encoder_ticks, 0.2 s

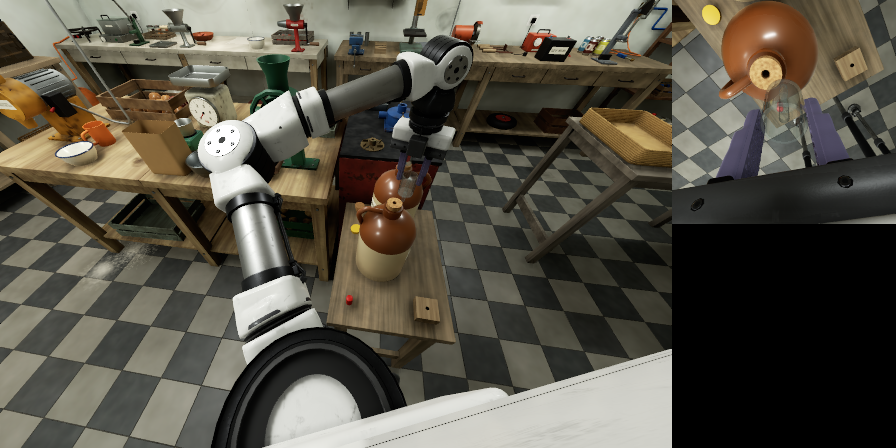R joints -17 105 73 99 71 103 133, 629 -277 419, -1 -1 -100, -64 -77 1, 36. Torso joints 641. Base. Camera 246 -16 749, 64 -13 -76, -21 -98 0
1853,3246,2878,3180,2855,3223,3561,36,641,0,0,2048

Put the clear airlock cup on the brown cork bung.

1845,3240,2885,3156,2871,3226,3596,33,641,0,0,2048
